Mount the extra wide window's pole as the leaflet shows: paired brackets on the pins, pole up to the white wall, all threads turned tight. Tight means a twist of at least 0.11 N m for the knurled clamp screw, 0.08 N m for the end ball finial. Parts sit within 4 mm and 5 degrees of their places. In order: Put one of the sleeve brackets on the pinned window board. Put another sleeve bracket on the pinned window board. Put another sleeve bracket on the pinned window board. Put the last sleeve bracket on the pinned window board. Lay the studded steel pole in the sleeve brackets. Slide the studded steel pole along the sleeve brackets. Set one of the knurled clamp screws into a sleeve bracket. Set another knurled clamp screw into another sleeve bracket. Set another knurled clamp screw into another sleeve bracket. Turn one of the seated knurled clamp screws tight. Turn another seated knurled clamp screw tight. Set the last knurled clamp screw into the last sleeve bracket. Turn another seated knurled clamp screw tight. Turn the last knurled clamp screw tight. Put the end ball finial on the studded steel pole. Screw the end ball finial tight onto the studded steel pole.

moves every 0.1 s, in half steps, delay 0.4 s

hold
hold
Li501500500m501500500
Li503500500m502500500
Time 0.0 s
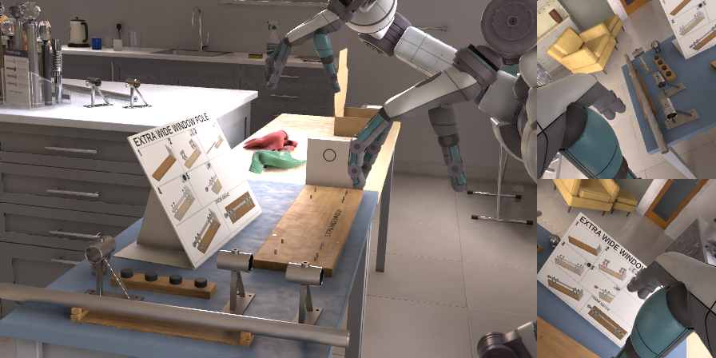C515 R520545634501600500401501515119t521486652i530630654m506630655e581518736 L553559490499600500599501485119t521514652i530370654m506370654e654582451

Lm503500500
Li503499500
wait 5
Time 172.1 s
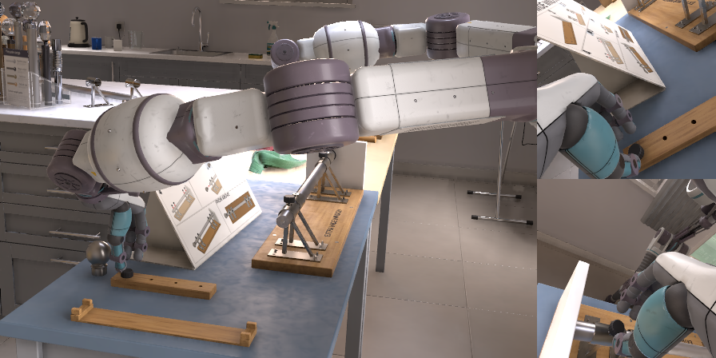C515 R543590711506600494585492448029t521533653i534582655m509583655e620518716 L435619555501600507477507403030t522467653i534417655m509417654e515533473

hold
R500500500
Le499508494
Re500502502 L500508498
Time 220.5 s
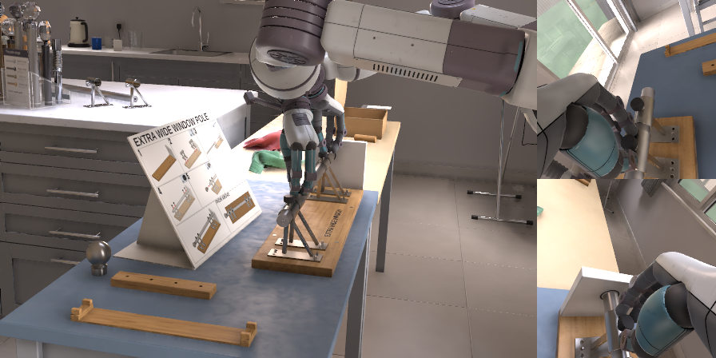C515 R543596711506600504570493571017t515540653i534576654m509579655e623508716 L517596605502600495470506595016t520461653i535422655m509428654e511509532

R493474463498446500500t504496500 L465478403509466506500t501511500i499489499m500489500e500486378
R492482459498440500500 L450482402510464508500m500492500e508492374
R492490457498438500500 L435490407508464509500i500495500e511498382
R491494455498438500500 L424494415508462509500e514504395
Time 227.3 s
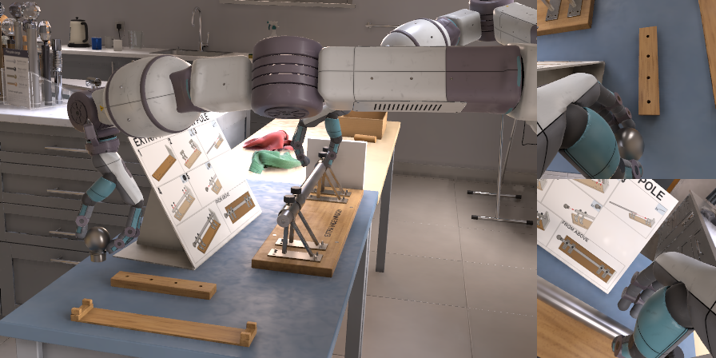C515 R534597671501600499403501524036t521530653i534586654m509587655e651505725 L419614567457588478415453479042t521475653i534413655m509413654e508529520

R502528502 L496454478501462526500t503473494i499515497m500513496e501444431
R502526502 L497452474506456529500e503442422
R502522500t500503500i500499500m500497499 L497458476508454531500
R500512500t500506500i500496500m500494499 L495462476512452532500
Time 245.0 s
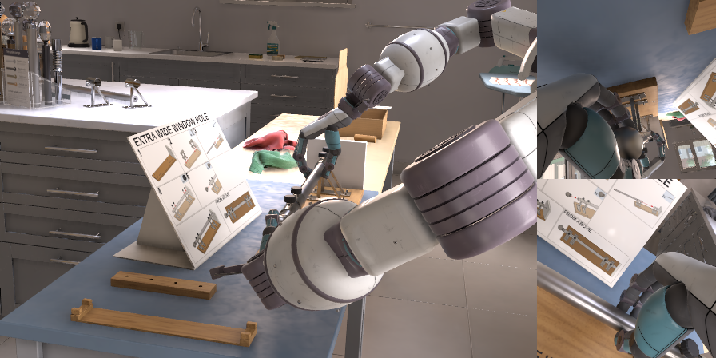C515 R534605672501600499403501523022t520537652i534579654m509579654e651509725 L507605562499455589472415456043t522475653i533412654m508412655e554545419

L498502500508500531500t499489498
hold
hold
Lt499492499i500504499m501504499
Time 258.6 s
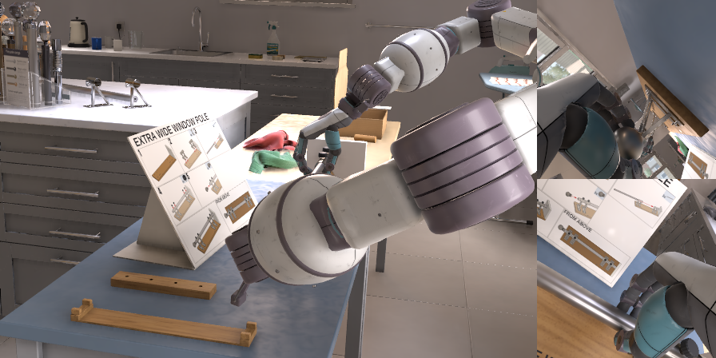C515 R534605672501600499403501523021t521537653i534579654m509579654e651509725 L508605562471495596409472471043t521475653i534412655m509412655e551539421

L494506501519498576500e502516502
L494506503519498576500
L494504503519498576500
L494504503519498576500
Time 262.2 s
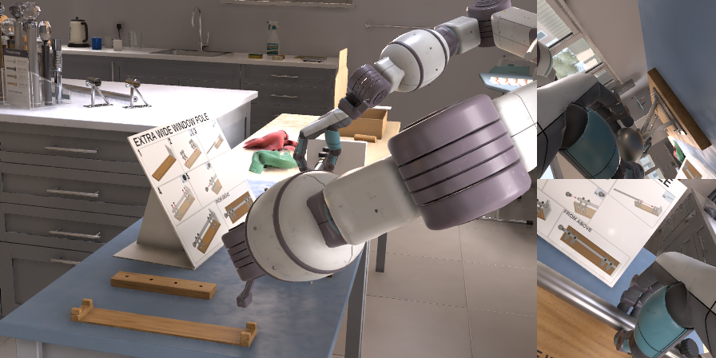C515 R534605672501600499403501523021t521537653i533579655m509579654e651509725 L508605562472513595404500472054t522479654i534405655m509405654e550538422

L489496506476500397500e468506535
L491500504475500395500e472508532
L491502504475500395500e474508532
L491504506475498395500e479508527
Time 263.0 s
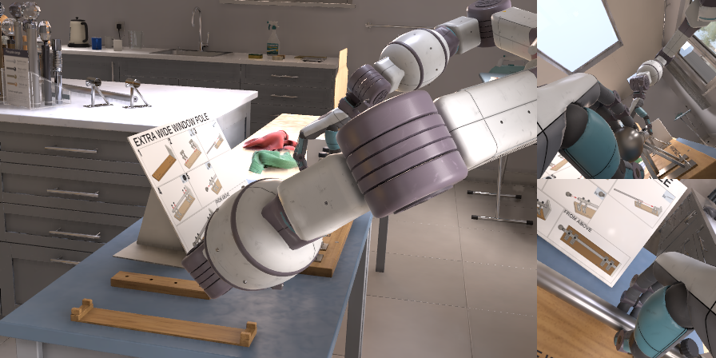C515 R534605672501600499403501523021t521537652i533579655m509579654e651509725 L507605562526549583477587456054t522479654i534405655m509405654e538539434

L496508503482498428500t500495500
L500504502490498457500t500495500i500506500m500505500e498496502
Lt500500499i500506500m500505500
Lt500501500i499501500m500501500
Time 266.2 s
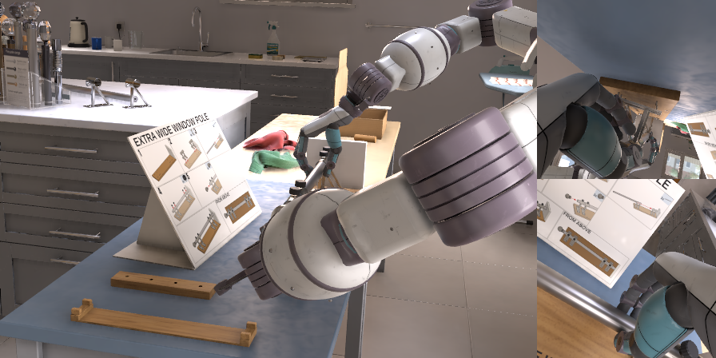C515 R535603672500600499403500523021t520535653i534577654m509577653e651509725 L507606561480470593434433465019t530457650i533420654m509417653e553541420

Lt492502501i500503500m500503500
Li500502500
R501502504500500500500 L501500504t491501501i500502500m500502500
Lt491501501i500502500m500502500
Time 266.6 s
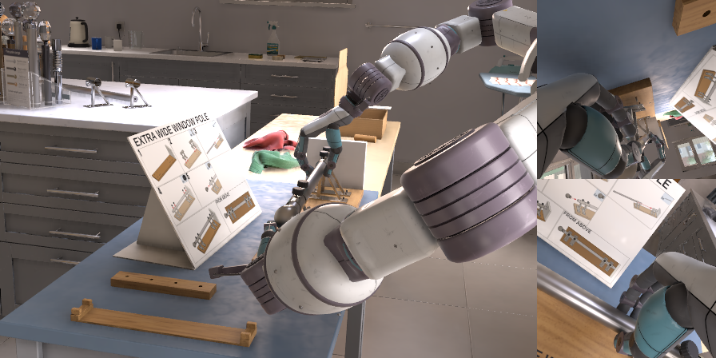C515 R535604672500600499403501524021t520535653i534577654m509577653e651509725 L507606561500454589475414456011t531453650i533423653m509421653e554545420

Lt494502501i500502500
L503496504500500500500t496502501i500502500m500503499
Lt496502501i500502500
Lt496503501i500501500m500503499
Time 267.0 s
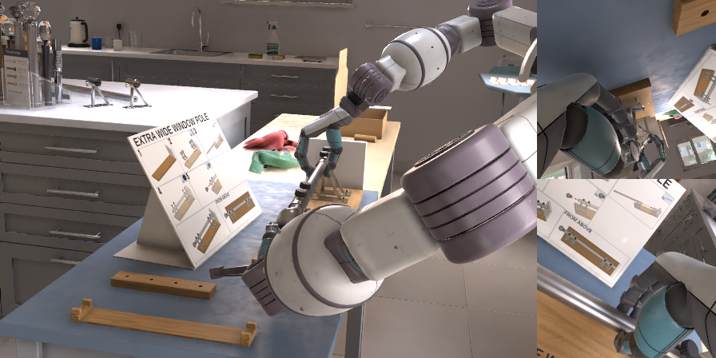C515 R535604672500600499403501523022t519535653i533577654m509577653e651509725 L506607561500454589475414456006t527451650i533426653m509423653e554546420

Lt496508502i500497500m499500500
Rt501528491m500490496 Lt495513503i500493501m500497501
Lt495515504i500492501m500496501
Lt494516504
Lt494514503
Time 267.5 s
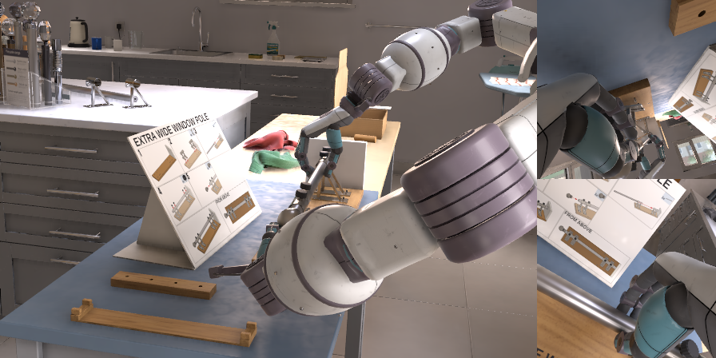C515 R535604672500600499403500523022t519535653i533577654m509577653e651509725 L506606561500454589476414456003t526449650i533429653m509424653e554546420

Lt493513501i500497500m500498500
Lt493511500i500497500m500497500
hold
Lt494503499
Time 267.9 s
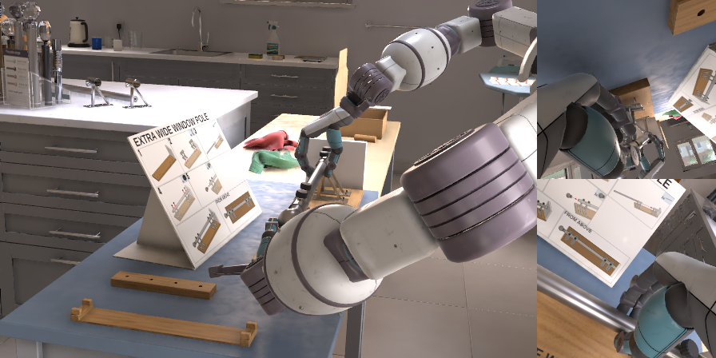C515 R535604672500600499403501523022t520535653i533577654m510577653e651509725 L506606561500454589476414456016t526458652i533422654m509421654e554546420

Lt495501499i500497500m500497499
Lt496499499
Lt497500499i500495500m500495499
Ri499492497
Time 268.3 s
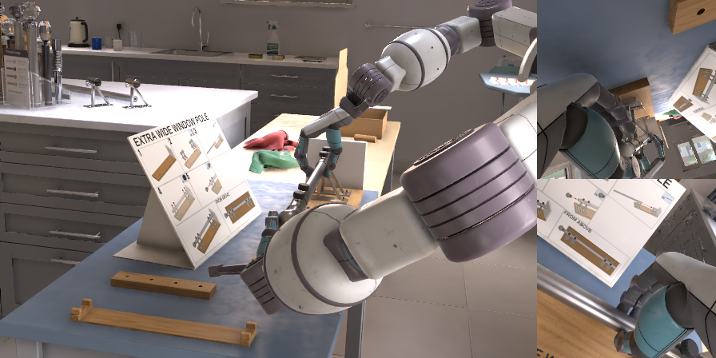C515 R535604672500600499403501523022t520536653i534578655m510578653e651509725 L506606561500454589476414456037t522474654i533418654m509416655e554546420

Lt498501499i500495500m499495500
Rt500524492m498486495 Lt499500499
Lt500502500i500495500m499495500
Lt503500500m500498500
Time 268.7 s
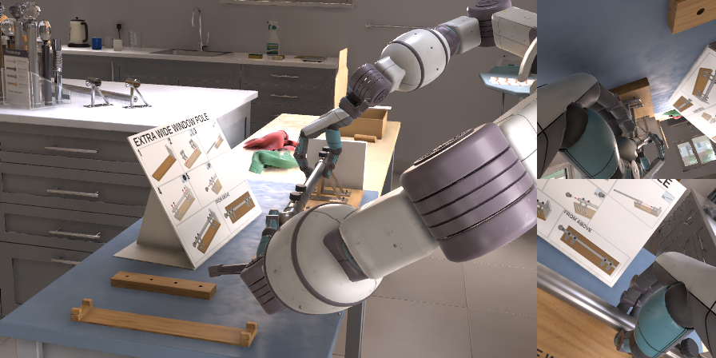C515 R535604672501600499403501523021t520537653i534579655m510579654e651509725 L506606561500454589476414456042t520476653i533415654m509413654e554546420

Lt503502501i500495500m501497500
Lm501499500
Lt501503500i500496500m500497500
Lt501503500i500497500
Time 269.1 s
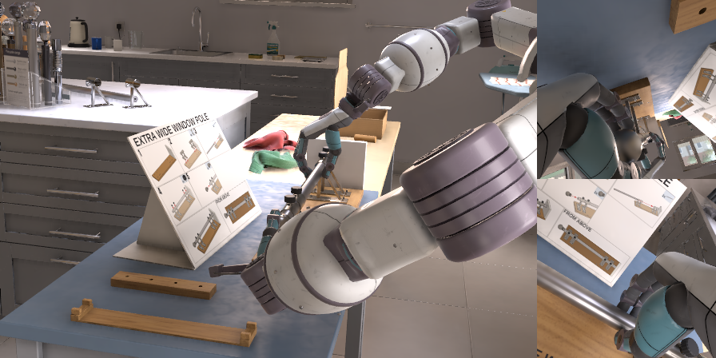C515 R535605672501600499403501523021t521538653i534580655m509580654e651509725 L507606561500454589476414456049t518477652i533409654m508407654e554546420

hold
hold
Lt500501500
hold
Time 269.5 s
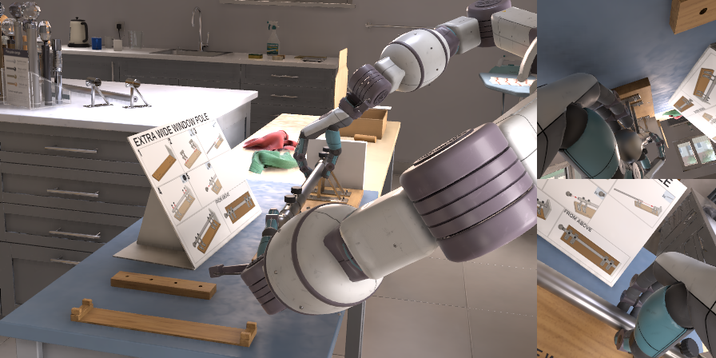C515 R535605672501600499403501523021t521538653i534580655m509580654e651509725 L507606561500454589475414456055t521479653i533405654m509404654e554546420

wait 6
L504496501
L507494503499500496500t500498500i500501500m500501500
L506492501496500480500
L506494499490500461500t500494500i500502500m500502500
L506496499484500440500t500498500m500502500
L506496499481502426500t500497500
L506494499480502418500t500501500
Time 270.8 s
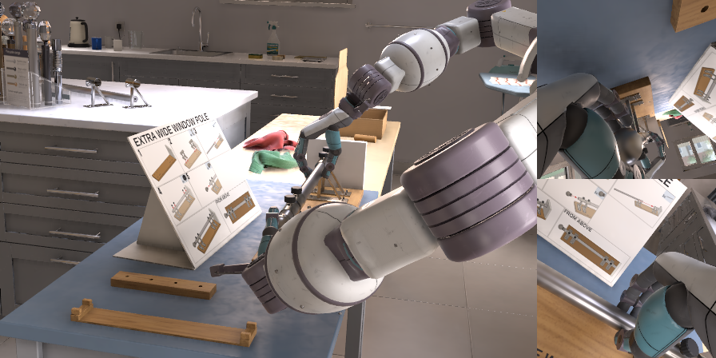C515 R535605672501600499403501523021t520538653i534580655m509580654e651509725 L507606562499454589475414456059t521482653i533402654m509402654e554545420

L504492499480500416500
L504490501479500414500e485482509
L502490502478502410500
L498490502478502407500
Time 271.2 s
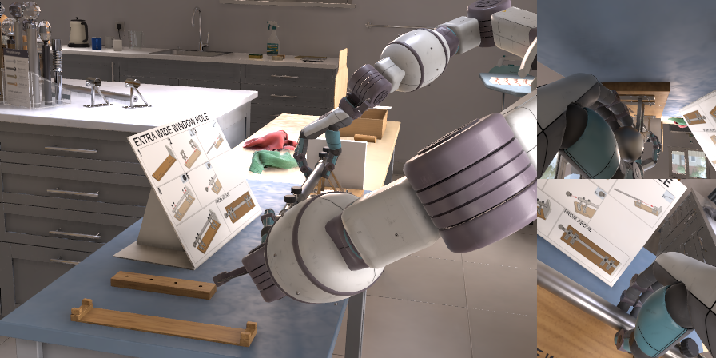C515 R535605672501600499403501523021t520538653i534580655m509580654e651509725 L508605562486463592449423462054t522478653i533404654m509404654e554543419

L498492500475500405500t500499500i500501500m500501500
L498490502479500412500t500496500i500505500m500504500
L498492502484502428500
L498496502492502457500t500496500i500505500m500504500e483498516
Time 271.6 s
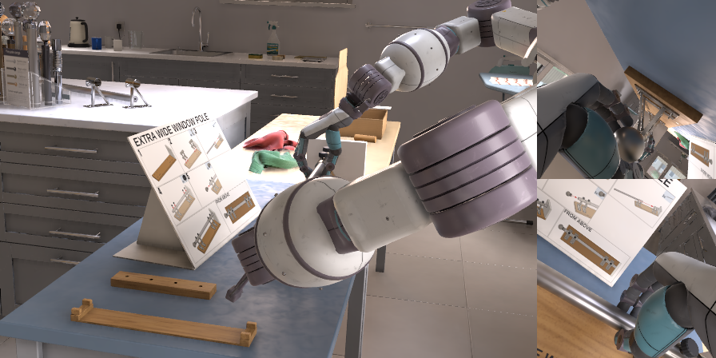C515 R535605672501600499403501523021t521538653i534580655m509580654e651509725 L508605562471494596410469471054t521479653i533404654m509405654e552539420

L500500500497500484500t500496500i500504500m500504500
Lt500501500i500504500m500504500
Li500499500m500504500
Lt500498500i500501500m501500500
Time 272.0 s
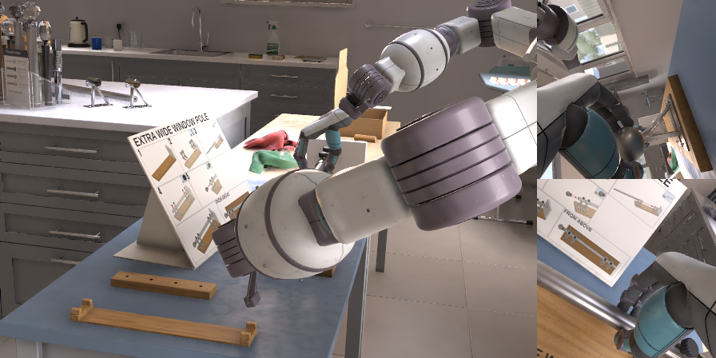C515 R535605672501600499403501523021t521538653i534580655m509580654e651509725 L508604562478525594407523472048t521477653i533408654m509408654e548539424

Lt501492499i500502500m501500500
Lt501488498i500505499m500502499
Lt501489498m500504499
Lt501489499i499506499m499505499
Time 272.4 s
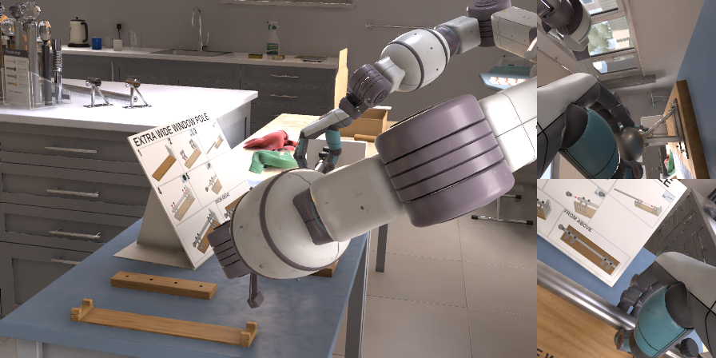C515 R535605672501600499403501523021t521538653i534580655m509580654e651509725 L508604562480527594409529472046t521477653i534410655m509412654e547539424

hold
Li499506499
hold
L502500500501500504500
L502502500505500526500
L504504499512500551500
L504506499519500574500
L504508499520500584500
L502506500517500578500t496490498
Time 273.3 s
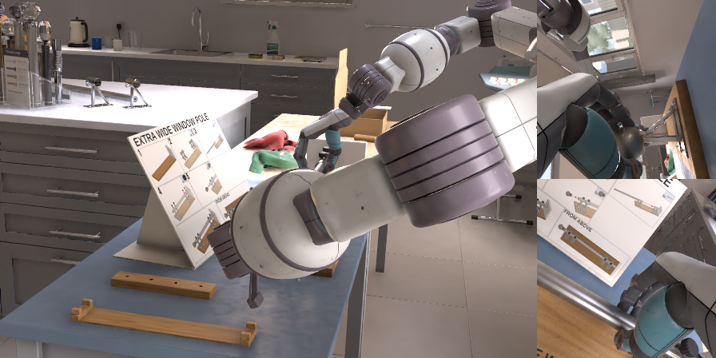C515 R535605672501600499403501523021t520538653i534580655m509580654e651509725 L507604562479527594408528471043t521474653i533410655m508411654e547539424

L502504500514500562500e510496490
L500502500507500537500t493490497
L500500500503500516500
hold
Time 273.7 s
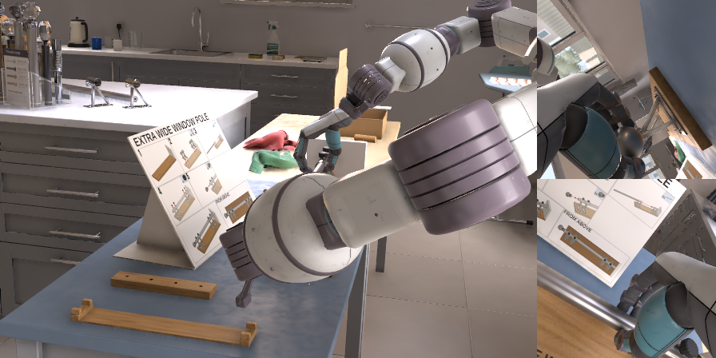C515 R535604672500600499403500523022t520537653i534580655m509579654e651509725 L507605562472509596404495472042t525474654i533410654m508412654e551540421

hold
Lt495492499i500504500m501503499
R501494504 Lt499497500i500501500m500501500
Lt501500500i500499500m500499500
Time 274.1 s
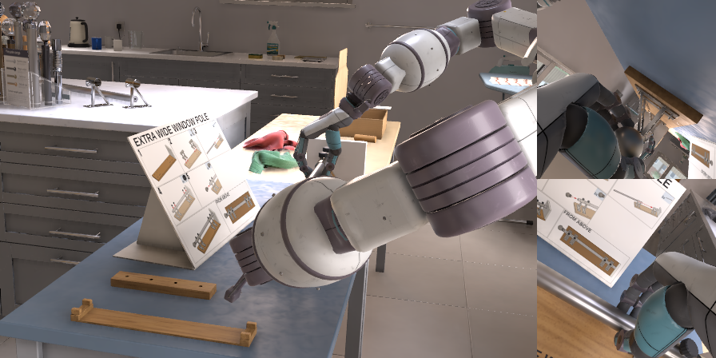C515 R535604672500600499403500523022t520537653i534580654m509579654e651509725 L508605562472490596412463471042t525474653i533411654m508412654e552540420

Lt501501500
Li500499500m500499500
Rt500519494i499493498m500490496 Lt500501500m500499500
Rt500506499i500498500m500496499 L500498492t499503500i500497500m500497500
Rt500499500i500501500m499500500 L496498480t498507500i500494500m500492500
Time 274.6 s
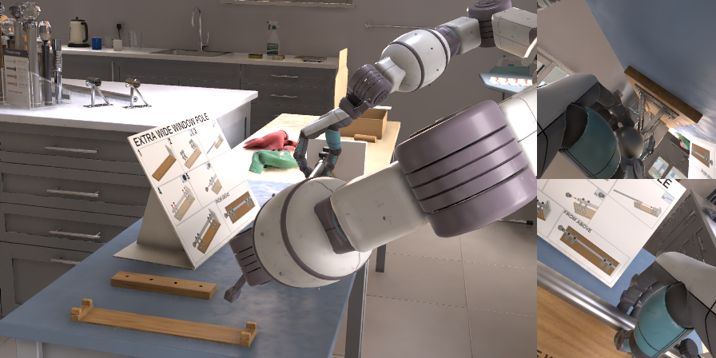C515 R535604672500600499403500523022t520537653i534580654m509579654e651509725 L508605562472490596412463470044t525475653i534410655m508411655e552540420

Rm499500500 L493500463t497508500i500492500m501491500
Rt499500500i500501500m500501500 L488500449t497505500i500493500
Rt500499500 L486492442
R502498500t500497499i500503499m500503499 L485482444i500499500
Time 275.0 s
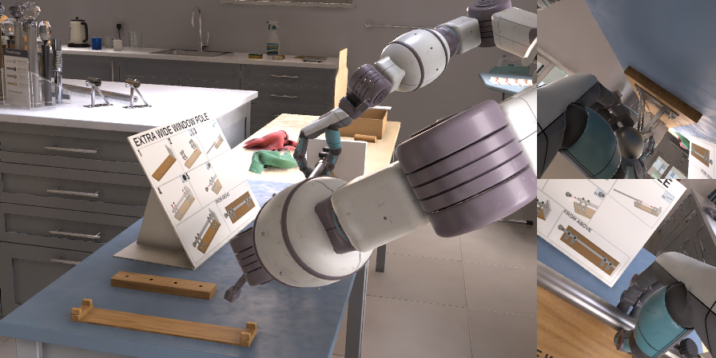C515 R535604672500600499403501523022t521537653i534580655m510580654e651509725 L508605561472490595412462470047t525476653i534408655m508409655e552540420

R502486500t500492499i500507499m500507499 L486466452i500501500
R500468500t501493500i500507500m500509499 L490454459m500501500
R500442500m500505500e516472499 L495458473
R500426500i500501501m500501501e520464498 L497470484i500501500
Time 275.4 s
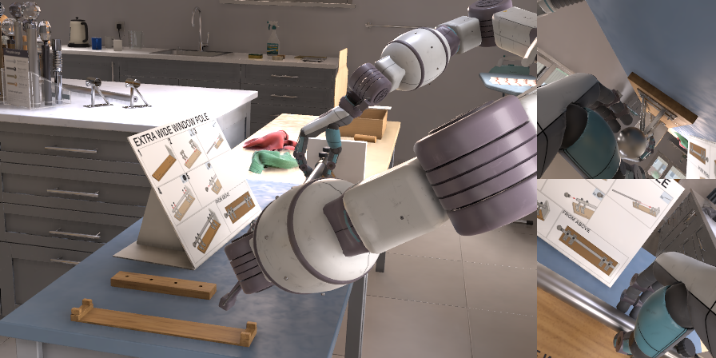C515 R535604673500600499403501523026t520535653i534582655m509582655e651509725 L506605553472490595412462470062t522483653i534400655m509400655e557538416

R500416500e520464496 L496486493
R498418500e515466495
R500436500e516472497 L500502500
R500456500
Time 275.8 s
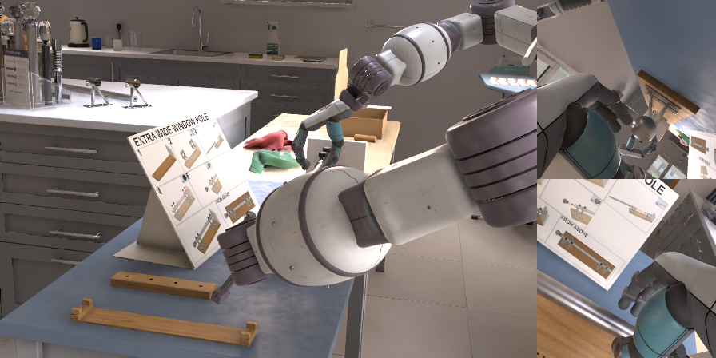C515 R535600673500600499403501523040t521528653i534588654m509589654e653506725 L504597544472490595412462470063t522483653i534400655m509400655e563534412

R500476500
hold
hold
hold
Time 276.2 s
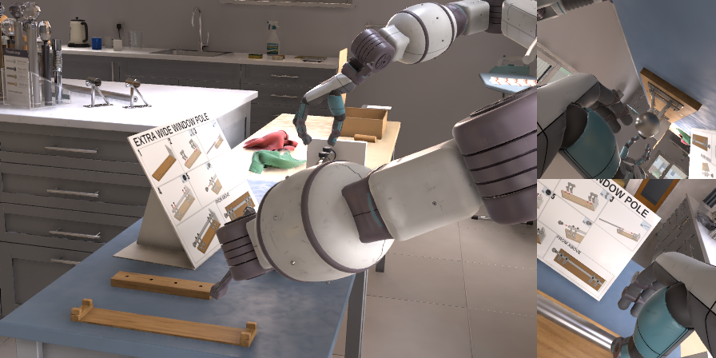C515 R535582673500600499403500523041t521527653i534589655m509589655e657499724 L503595542472490596412462470062t522483653i534401655m509401655e564533411

hold
hold
hold
hold
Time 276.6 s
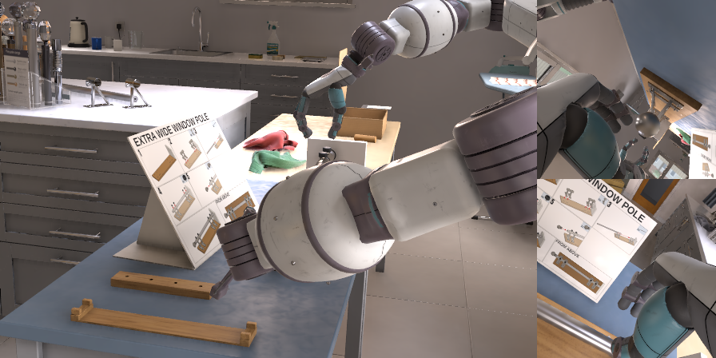C515 R535579673500600499403501523041t521527653i534588655m509589655e657498724 L503595542472490595412462470062t522483653i534401655m509401655e564533411

R500500498
hold
hold
hold
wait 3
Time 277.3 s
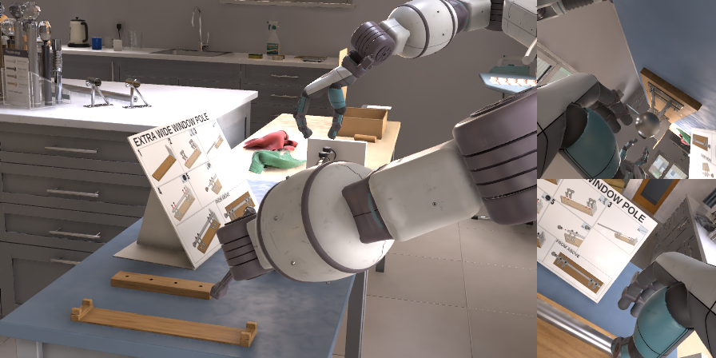C515 R535579672500600499403501523041t521527653i534588655m509589655e657498724 L503595542472490595412462470062t522483653i534401655m509401655e564533411

hold
hold
hold
hold
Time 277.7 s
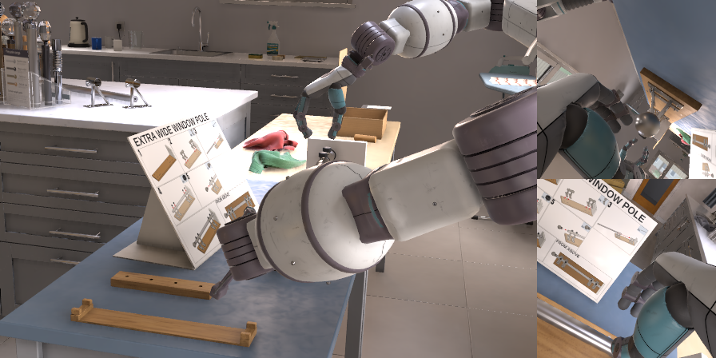C515 R535579672500600499403501523041t521527653i534588655m509589655e657498724 L503595542472490595412462470062t522483653i534401655m509401655e564533411

hold
hold
hold
hold
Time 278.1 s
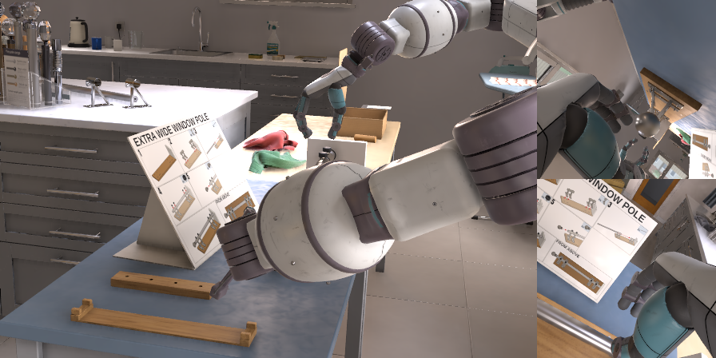C515 R535579672500600499403501523041t521527653i534588655m509589655e657498724 L503595542472490595412462470062t522483653i534401655m509401655e564533411

done
